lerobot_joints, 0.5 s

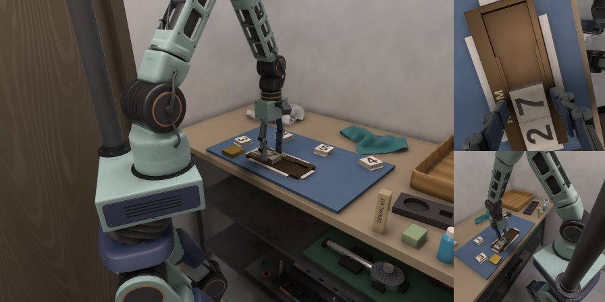R joints -27 31 1 119 -2 30 -83, 399 198 54, 0 -1 -100, -92 -39 0, 63. Torso joints 374. Base. Camera -4 -683 531, 24 87 -44, 95 -30 -6
{"j1.pos": -27.1, "j2.pos": 30.9, "j3.pos": 1.5, "j4.pos": 119.0, "j5.pos": -2.2, "j6.pos": 30.2, "j7.pos": -82.9, "grip.pos": 46, "t1.pos": 373.8, "forward.pos": 0.0, "left.pos": 0.0, "turn_left.pos": 0.0}

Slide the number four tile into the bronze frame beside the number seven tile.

{"j1.pos": -25.5, "j2.pos": 31.2, "j3.pos": -6.5, "j4.pos": 109.0, "j5.pos": 4.8, "j6.pos": 40.4, "j7.pos": -70.4, "grip.pos": 55, "t1.pos": 372.7, "forward.pos": 0.0, "left.pos": -0.1, "turn_left.pos": 0.0}
